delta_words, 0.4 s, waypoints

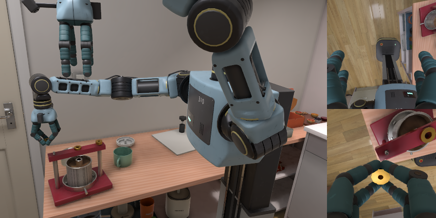R -427 425 819, 0 100 0, 99 0 16, 0, tips 19 -8 129, 19 6 129, -19 6 129, -19 -8 129. L -174 80 502, 1 100 0, -25 0 97, 112, tips 19 66 131, 19 -66 131, -19 -66 131, -19 66 131. Base. Camera 1490, 2 32 95, 100 -5 0

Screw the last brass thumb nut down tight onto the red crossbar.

R right 9 up 5 away 5 tipleft 1t499505498i500493497m500492496r500509496 L right 11 up 5 away 6 tipleft 1 B498499500
